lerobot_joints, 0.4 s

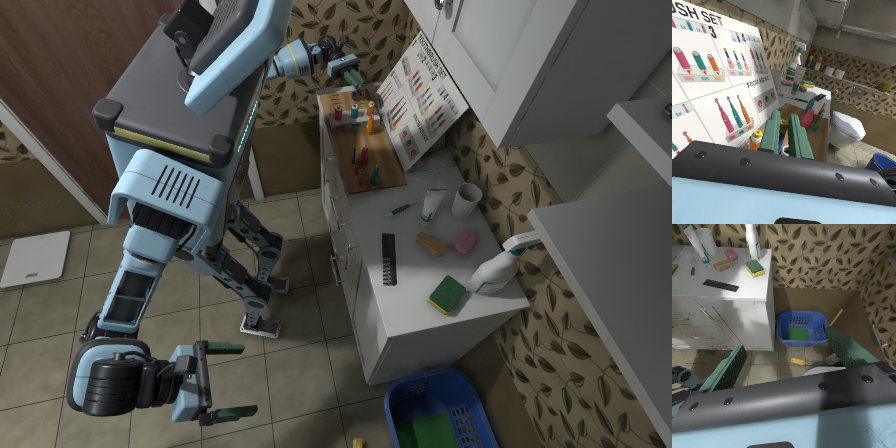R joints -14 34 82 131 -82 95 -41, 240 -516 254, 75 26 -61, 47 -86 21, 110. L joints -5 44 42 91 -50 80 -80, 362 505 161, 64 -76 -11, -77 -64 0, 13. Torso joints 475. Base. Camera 416 -622 974, -6 54 -84, 99 13 1
{"right_j1.pos": -14.0, "right_j2.pos": 34.1, "right_j3.pos": 82.4, "right_j4.pos": 131.0, "right_j5.pos": -82.4, "right_j6.pos": 95.5, "right_j7.pos": -40.8, "right_grip.pos": 100, "left_j1.pos": -5.4, "left_j2.pos": 44.0, "left_j3.pos": 41.8, "left_j4.pos": 90.5, "left_j5.pos": -49.9, "left_j6.pos": 79.7, "left_j7.pos": -80.3, "left_grip.pos": 12, "t1.pos": 474.7, "forward.pos": 0.0, "left.pos": 0.0, "turn_left.pos": 0.0}

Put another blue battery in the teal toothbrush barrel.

{"right_j1.pos": -14.0, "right_j2.pos": 34.1, "right_j3.pos": 82.5, "right_j4.pos": 131.0, "right_j5.pos": -82.4, "right_j6.pos": 95.5, "right_j7.pos": -40.8, "right_grip.pos": 100, "left_j1.pos": -1.0, "left_j2.pos": 42.6, "left_j3.pos": 37.8, "left_j4.pos": 84.1, "left_j5.pos": -45.9, "left_j6.pos": 86.5, "left_j7.pos": -86.1, "left_grip.pos": 0, "t1.pos": 474.7, "forward.pos": -0.1, "left.pos": 0.1, "turn_left.pos": 0.0}
